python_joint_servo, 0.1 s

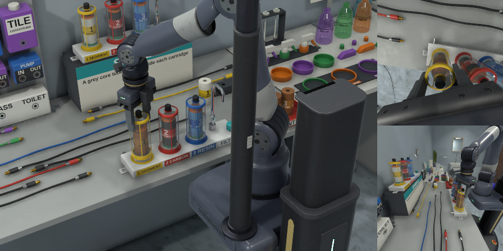R joints -38 17 103 0 60 -167, 340 216 955, 0 0 -100, 41 -91 0, 57. Torso joints 461. Base. Camera -965 821 1949, 70 -41 -58, -52 -86 -2
arm.servo_j([-0.657, 0.295, 1.800, -0.002, 1.046, -2.911])
arm.gripper.move(0.057)
torso.move(0.461)
base.move(0.000, 0.000, 0.000)

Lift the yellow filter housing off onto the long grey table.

arm.servo_j([-0.657, 0.293, 1.801, -0.003, 1.044, -2.918])
arm.gripper.move(0.047)
